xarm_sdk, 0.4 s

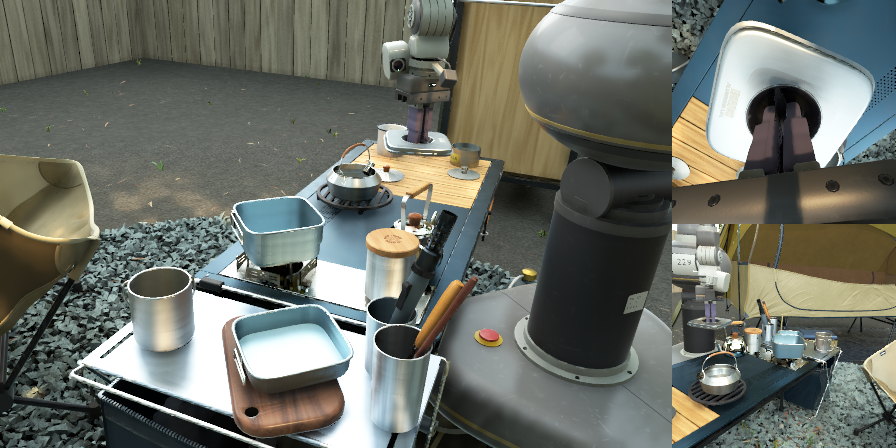R 378 112 528, 1 0 -100, -11 99 0, 8. Camera -530 702 832, 82 -38 -42, -40 -91 4
arm.set_servo_cartesian([377.9, 112.5, 527.9, -180.0, 0.3, -173.8])
arm.set_gripper_position(72)

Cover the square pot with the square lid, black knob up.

arm.set_servo_cartesian([381.2, 224.5, 529.1, -179.9, 0.3, -164.5])
arm.set_gripper_position(0)
